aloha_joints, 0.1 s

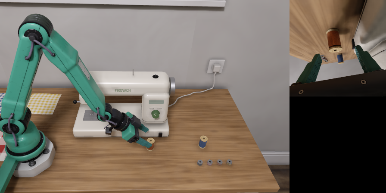R joints -6 21 137 -24 0, 456 51 70, 71 8 -70, -11 99 0, 73. Camera 408 -572 775, 4 78 -62, 100 -3 3
[-0.111, 0.363, 2.397, -0.420, 0.001, 0.66]

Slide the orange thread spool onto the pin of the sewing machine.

[-0.109, 0.402, 2.389, -0.469, -0.003, 0.57]
